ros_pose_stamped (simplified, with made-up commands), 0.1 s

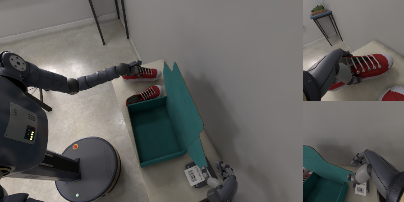R 718 -291 349, 1 72 -69, 100 0 1, 36, tips 15 21 124, 21 72 125, 4 73 125, -12 73 122, -27 75 109. L 601 405 80, 44 -6 -90, -13 -99 1, 65, tips 16 -7 125, 20 -86 126, 4 -87 125, -12 -86 122, -28 -101 104. Base. Camera 496 -300 950, 13 47 -88, 97 -26 0
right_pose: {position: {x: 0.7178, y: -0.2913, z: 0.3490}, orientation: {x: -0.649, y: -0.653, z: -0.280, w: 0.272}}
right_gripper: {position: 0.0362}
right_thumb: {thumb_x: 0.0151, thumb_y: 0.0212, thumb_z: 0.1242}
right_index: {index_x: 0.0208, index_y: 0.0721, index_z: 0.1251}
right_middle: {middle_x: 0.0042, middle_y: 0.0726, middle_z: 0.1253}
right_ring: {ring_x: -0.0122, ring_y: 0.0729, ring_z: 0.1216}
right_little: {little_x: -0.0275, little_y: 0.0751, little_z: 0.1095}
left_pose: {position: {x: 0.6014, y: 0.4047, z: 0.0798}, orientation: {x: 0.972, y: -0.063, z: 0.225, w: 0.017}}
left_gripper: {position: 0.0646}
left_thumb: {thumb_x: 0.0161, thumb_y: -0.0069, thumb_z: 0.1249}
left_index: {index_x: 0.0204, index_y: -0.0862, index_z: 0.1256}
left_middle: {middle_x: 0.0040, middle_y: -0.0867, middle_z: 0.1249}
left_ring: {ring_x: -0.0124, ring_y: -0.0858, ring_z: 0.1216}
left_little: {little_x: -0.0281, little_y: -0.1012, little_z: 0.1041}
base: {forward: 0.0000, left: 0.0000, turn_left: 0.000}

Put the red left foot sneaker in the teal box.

right_pose: {position: {x: 0.7170, y: -0.2914, z: 0.3488}, orientation: {x: -0.649, y: -0.653, z: -0.280, w: 0.273}}
right_thumb: {thumb_x: 0.0153, thumb_y: 0.0217, thumb_z: 0.1246}
right_index: {index_x: 0.0208, index_y: 0.0715, index_z: 0.1248}
right_middle: {middle_x: 0.0042, middle_y: 0.0720, middle_z: 0.1258}
right_ring: {ring_x: -0.0123, ring_y: 0.0732, ring_z: 0.1217}
right_little: {little_x: -0.0274, little_y: 0.0754, little_z: 0.1095}
left_pose: {position: {x: 0.5949, y: 0.3773, z: 0.1096}, orientation: {x: 0.966, y: -0.127, z: 0.224, w: 0.032}}
left_gripper: {position: 0.0498}
left_thumb: {thumb_x: 0.0156, thumb_y: -0.0386, thumb_z: 0.1200}
left_index: {index_x: 0.0200, index_y: -0.0698, index_z: 0.1245}
left_middle: {middle_x: 0.0039, middle_y: -0.0777, middle_z: 0.1235}
left_ring: {ring_x: -0.0125, ring_y: -0.0793, ring_z: 0.1208}
left_little: {little_x: -0.0280, little_y: -0.1014, little_z: 0.1039}
